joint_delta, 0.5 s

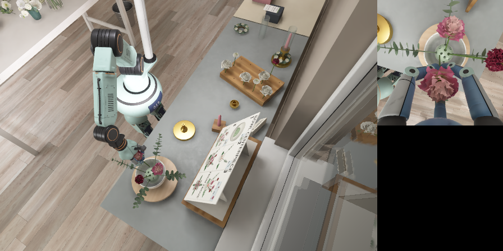R joints 62 24 103 32 50 17, 304 -410 220, 32 8 -94, -14 -98 -14, 0, tips 0 -10 145, 8 4 145, -5 3 144. Torso joints 303. Base. Camera 760 -616 1236, -30 40 -87, 87 49 -7

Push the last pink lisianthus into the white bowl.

R529532472510508464499t501506497i495493496m499500500
